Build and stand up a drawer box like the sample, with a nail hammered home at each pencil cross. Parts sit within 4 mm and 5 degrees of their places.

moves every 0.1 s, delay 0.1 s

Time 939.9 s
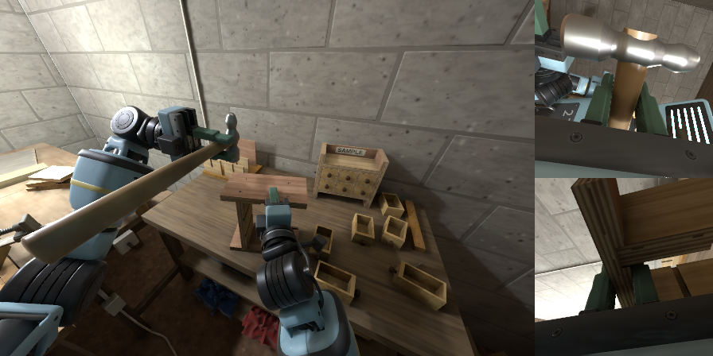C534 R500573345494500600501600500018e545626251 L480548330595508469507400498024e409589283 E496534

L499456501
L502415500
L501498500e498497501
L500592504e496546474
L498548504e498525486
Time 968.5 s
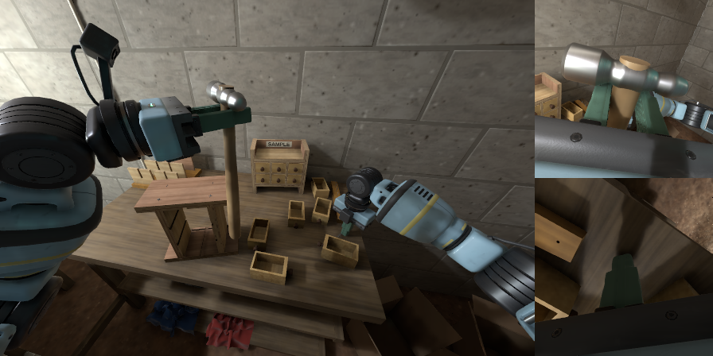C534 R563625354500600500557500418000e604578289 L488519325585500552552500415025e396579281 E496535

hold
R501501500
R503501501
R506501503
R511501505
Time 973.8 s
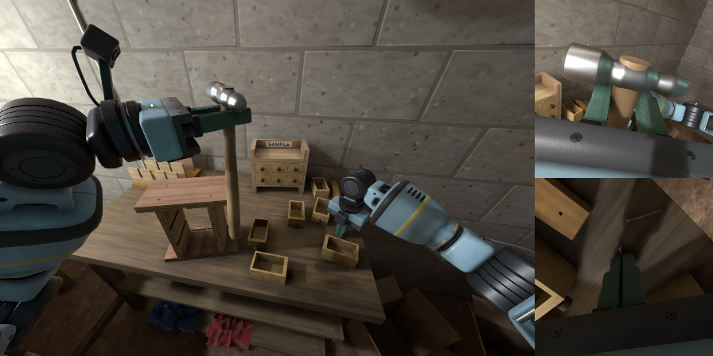C534 R558623353499600500566501425001e602577290 L488519325585500552552500415025e396579280 E496535

R492477499498510504500
R489484499497514506500
R487491499497516507500
R486495499496517507500
R486496498496517507500
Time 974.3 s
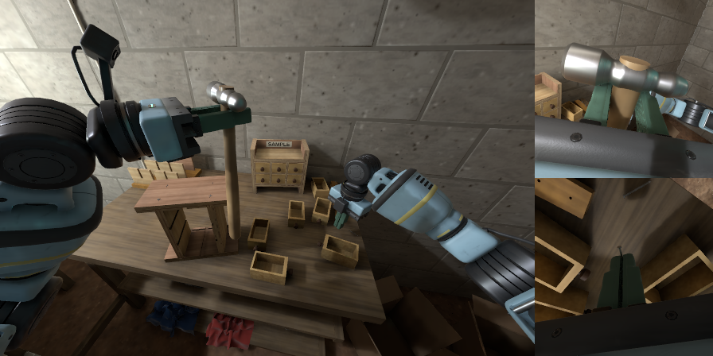C534 R553614352490599497547502412001e600577291 L488519325585500552552500415025e396579280 E496535

R486496499497517507500
R486495499497516507500
R486495499496516507500
R487494499495516507500
R487494498494516507500
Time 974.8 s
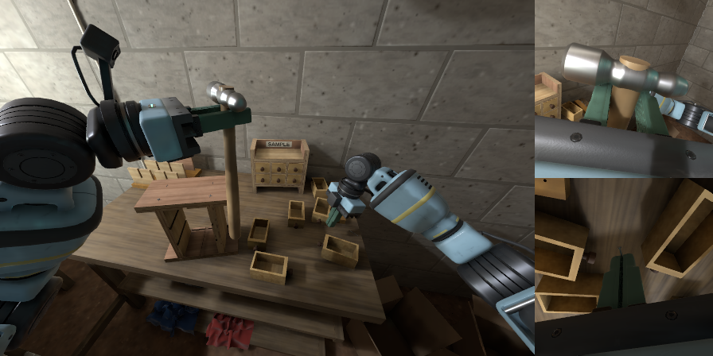C534 R545612352475597495518499402001e598579291 L488519325585500552552500415025e396579281 E496535

R488493499494516506500
R488493499493516506500
R487492499492515506500
R487492498492515506500
R488492499493516506500
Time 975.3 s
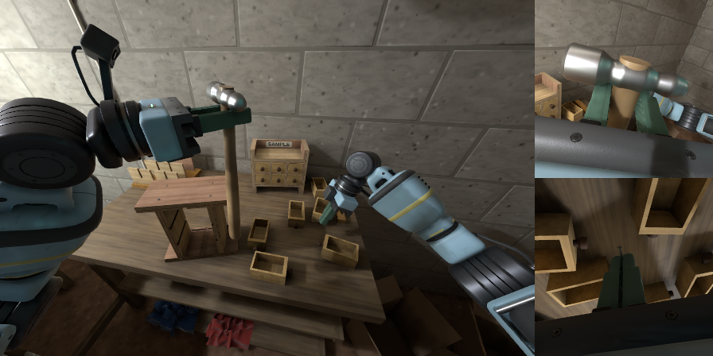C534 R538608351462592491489487401001e596581292 L488519325585500552552500415025e396579280 E496535

R488492499493516507500
R488491499492515507500
R488491499491515506500
R489491499491515506500e499500501
R489490499490514506500
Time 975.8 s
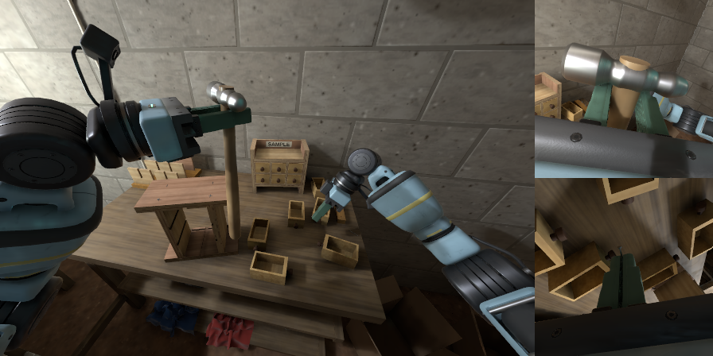C534 R532603350450586491464469412001e594583292 L488519325585500552552500415025e396579280 E496535

R490489499489513506500
R490489499489513506500
R490489499489513505500
R490488499489513505500
R490489499488513506500
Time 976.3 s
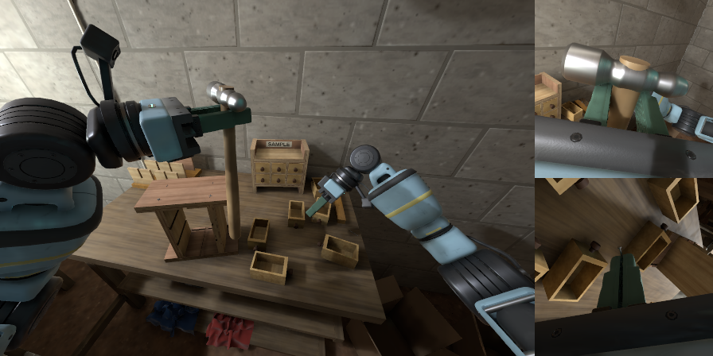C534 R526597350438578488448449432001e592584292 L488519325585500552552500415025e396579280 E496535

R490489499488513506500
R490489499488513505500
R490488499488513505500
R492488500488511505500
R496492500493506503500
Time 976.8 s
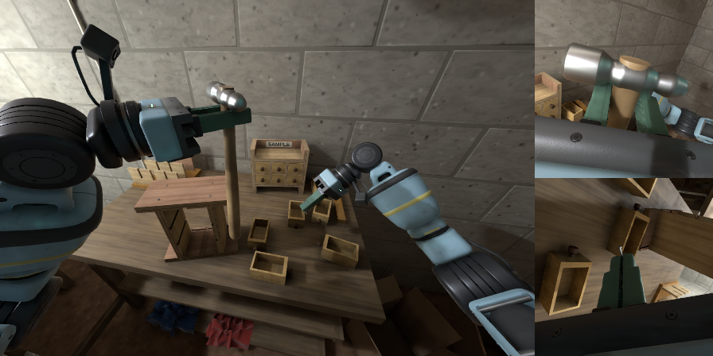C534 R521591350428568488441430459001e590585292 L488519325585500552552500415025e396579280 E496535

R499497500498502501500
hold
hold
R497495500494504502500
R494489499488509504500
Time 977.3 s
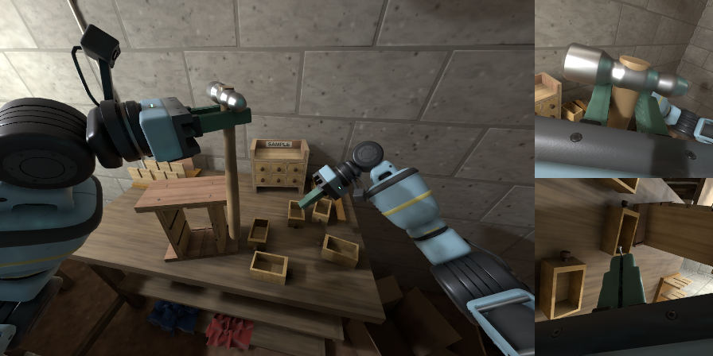C534 R520589350425564486441425472001e590585293 L488519325585500552552500415025e396579280 E496535

R492486499485510505500
R492487499485510505500
R493487500486510505500
R493486500486510505500
R493486500485510505500
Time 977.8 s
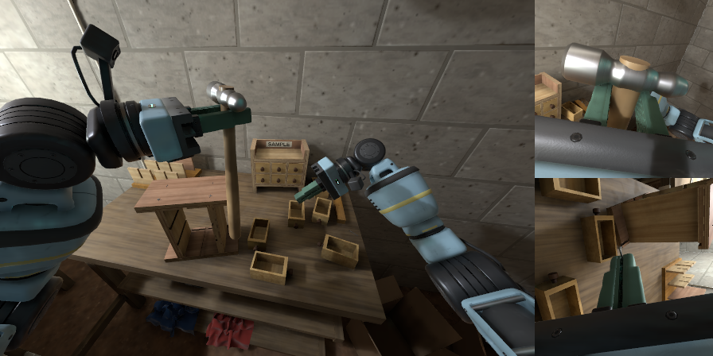C534 R516582350417554485445417501001e588586293 L488519325585500552552500415025e396579280 E496535

R493486500485510505500
R494487500485509505500
R495486500484508505500
R496486501484507505500
R496485501484507505500
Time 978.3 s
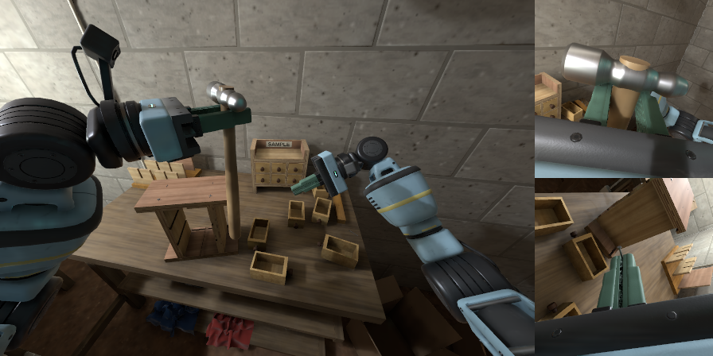C534 R513574350411542485455418534001e586586293 L488519325585500552552500415025e396579280 E496535

R496486500483507505500
R496485500484506505500
R496485501484506505500
R496485501483506504500
R497486501483506504500
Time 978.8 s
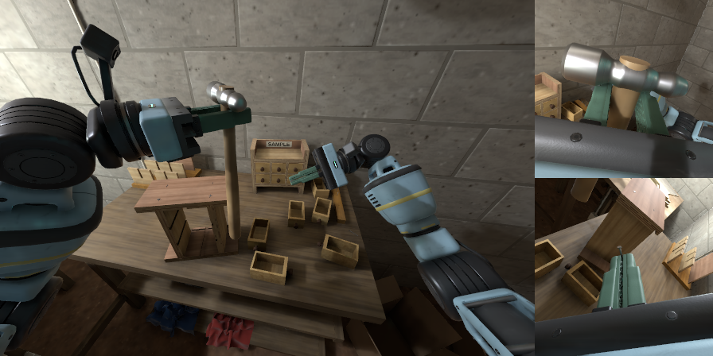C534 R511566350406530484467430564001e585586294 L488519325585500552552500415025e396579280 E496535

R497485501484506505500
R498486501483505505500
R498485501483504505500
R499485501483503504500
R499485501482503504500e502497501
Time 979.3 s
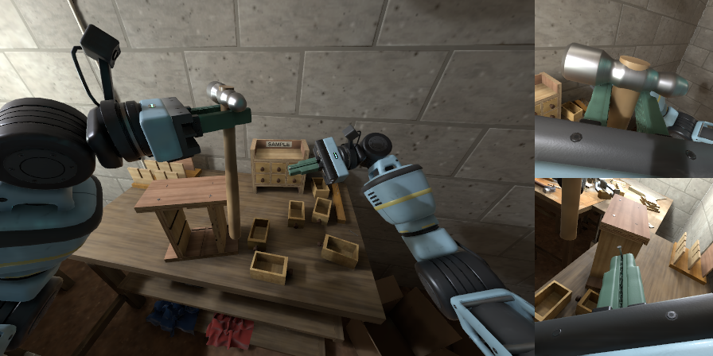C534 R510559351403517485478452585001e584586294 L488519325585500552552500415025e396579280 E496535

R500485501482503505500
R500486501483502505500
R500486502483502505500
R500485502483502504500
R500486501484502504500
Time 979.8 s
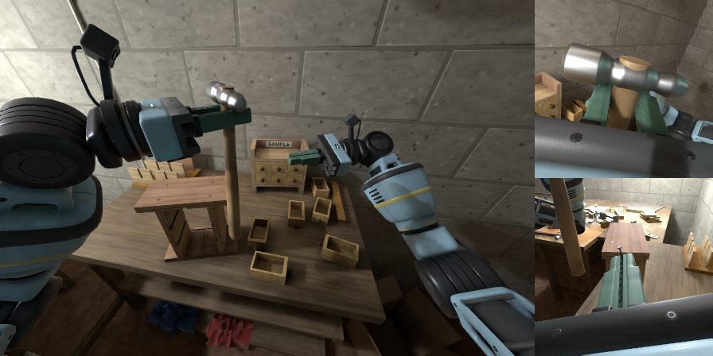C534 R510551352401504486485481597001e584586294 L488519325585500552552500415025e396579280 E496535

R500488501486502504500
R500491501488502503500
R500492501491501502500
R500496501495501501500
hold
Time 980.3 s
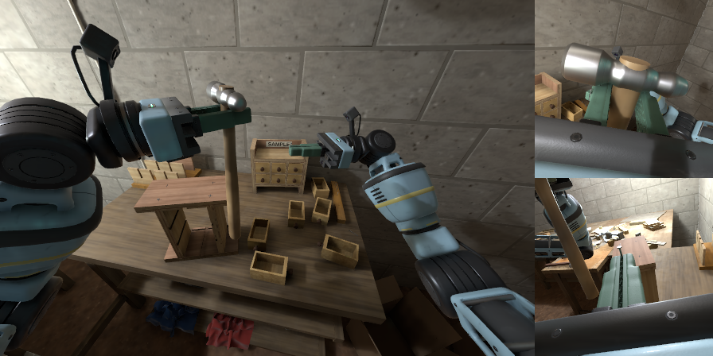C534 R510546352401497488488500599001e584586294 L488519325585500552552500415025e396579280 E496535

R500500500
hold
B500500501
B501503510
B503508527
B505513545
B506517557
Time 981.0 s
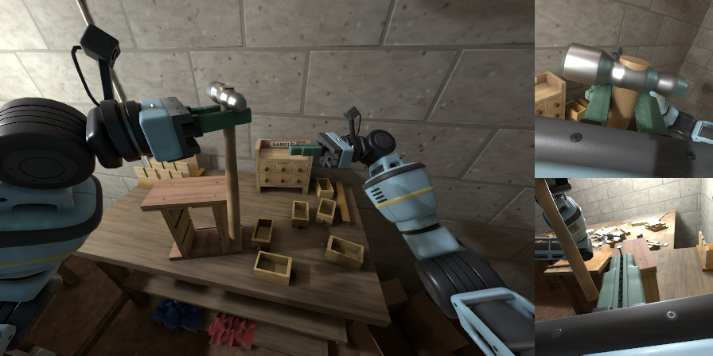C534 R510546352401497488488500599001e580586297 L488519325585500552552500415025e392579279 E496535

B506519561
B505518559
B504514549
B503509534
B502504516
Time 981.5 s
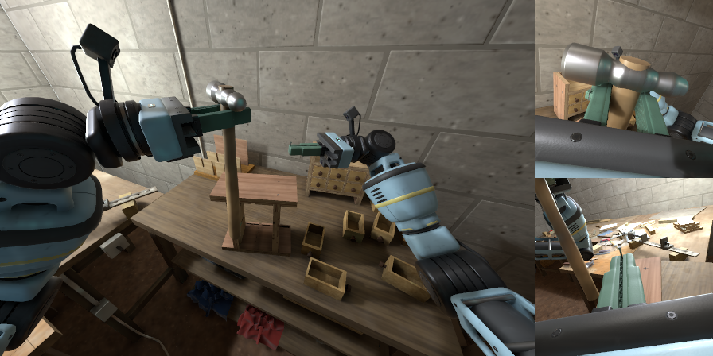C534 R510546352401497488488500599001e583586295 L488519325585499552552500415025e395579280 E496535

hold
hold
hold
hold
hold
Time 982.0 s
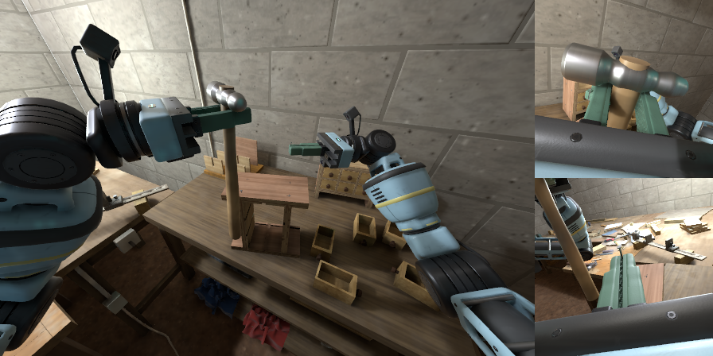C534 R510546352401497488488500599001e584586294 L488519325585500552552500415025e396579281 E496535

hold
hold
L501501501497501499500
L501503503493501497500
L502504505489502496500
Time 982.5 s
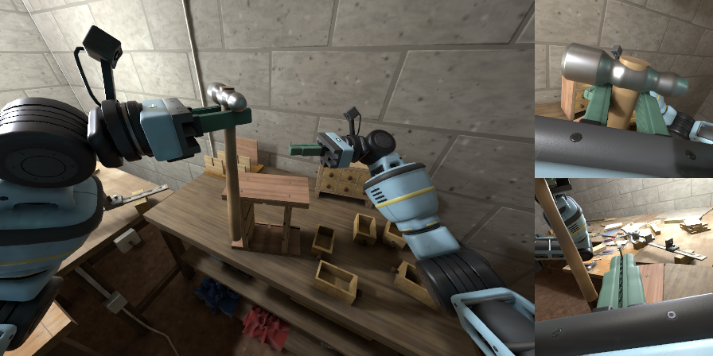C534 R510546352401497488488500599001e584586294 L488520325586501551551494414025e396580281 E496535

L503504506486503495500
L503505507484503494500
L503506507484503494500
L503505507484503494500
L504505507483503494500
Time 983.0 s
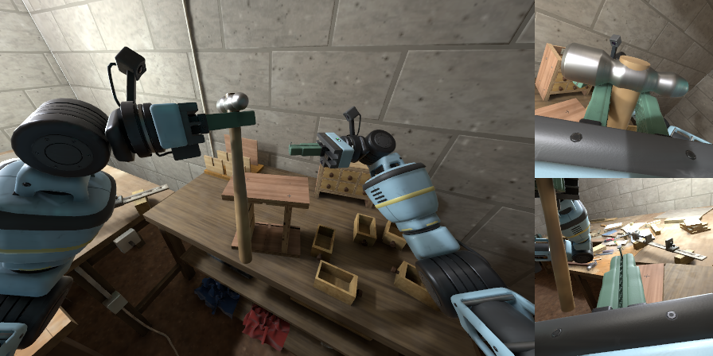C534 R510546352401497488488500599001e584586294 L490523329589505546544464418025e399581282 E496535

L504505507483503493500e510504503
L503505507483503493500e510505502
L503505507483503494500e509504502
L503505507483503494500
L503506507483503494500
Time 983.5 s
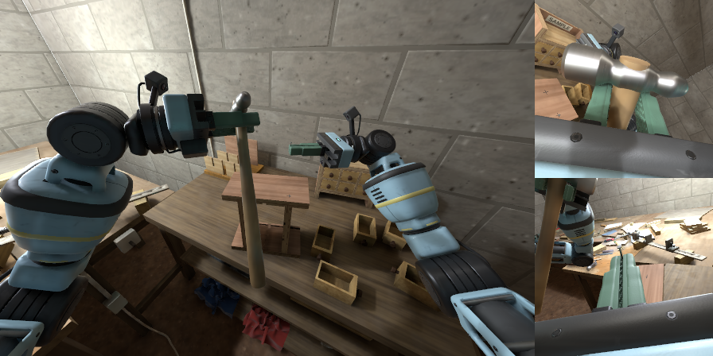C534 R510546352401497488488500599001e584586294 L491527333592508539534434433025e404583283 E496535

L503505507484503494500
L503504507484503494500
L503505507483503494500
L504505507483503493500
R501501500 L504505507483503493500
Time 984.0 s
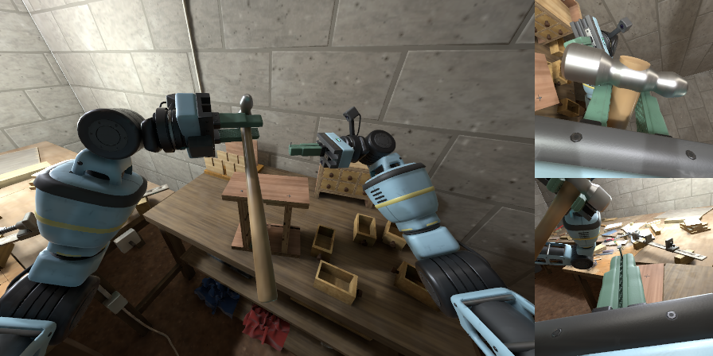C534 R510546352401497488488500599001e584586294 L493530337595507531521413456025e408585284 E496535

R505507500 L503504507483503494500
R511515500 L503504507483503494500
R515524500 L503504507484503494500
R514528500 L503505507484503494500
R503527499 L503504506485502494500
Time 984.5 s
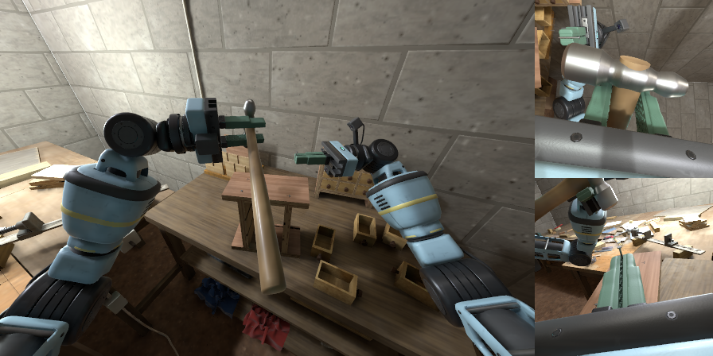C534 R515555353401497489489500599001e586590291 L495533341597505523508402485025e412586284 E496535

R492523498 L502503505487502495500
R487517498 L501502504490502496500
R488511498 L501501503492501497500
R493506499 L501500502
hold
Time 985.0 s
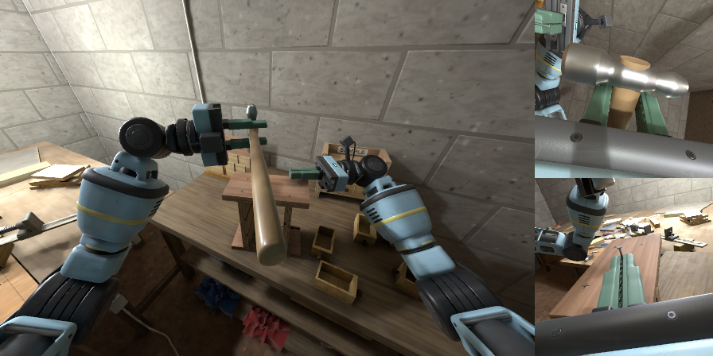C534 R511564352401497488488500599001e584595289 L496534343598502521501400502025e414587285 E496535

hold
hold
R501500499500500498500
R503502498501500495500
R503504498501500495500
R502505499501500496500
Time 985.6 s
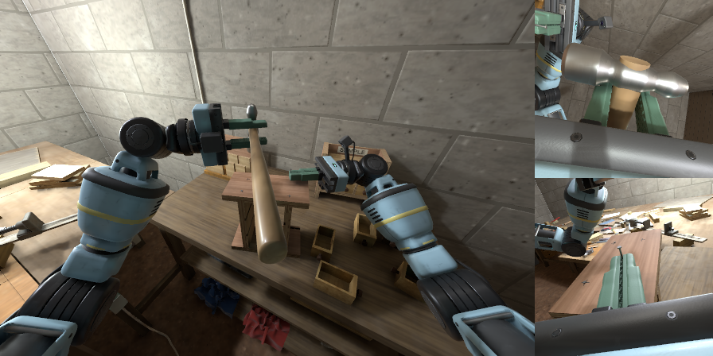C534 R511565351401503489489500599001e586593289 L496534343598502521502400501025e414587285 E496535

hold
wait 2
R500501499
R500502499
R500503500
R500502500
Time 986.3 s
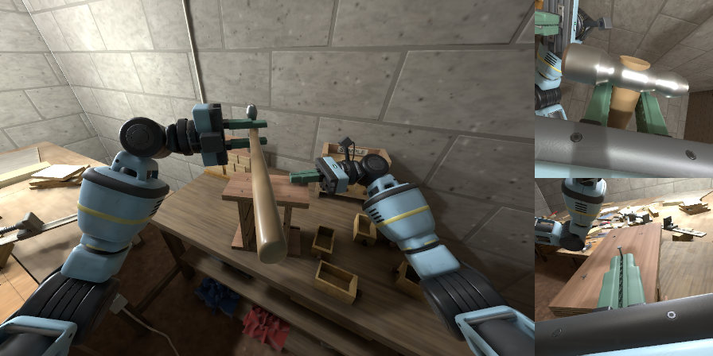C534 R511566351401504489488499599001e586594289 L496534343598502521502400501025e414587285 E496535

R500502500
R500502500
hold
R500502500500500499500
hold
hold
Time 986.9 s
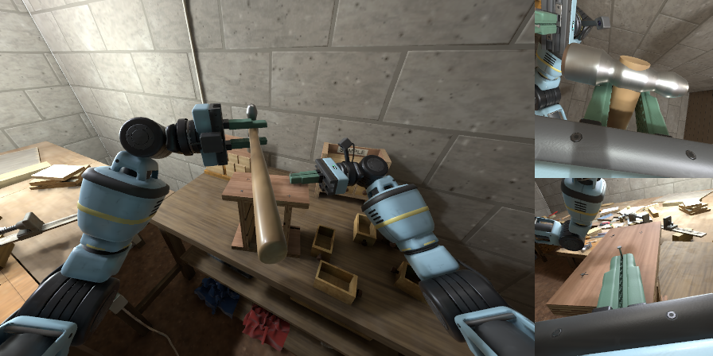C534 R511567351401504488488499599001e586594289 L496534343598502521502400501025e414587285 E496535

L509503501
L519506503
L529509505
L533511506
L532511506
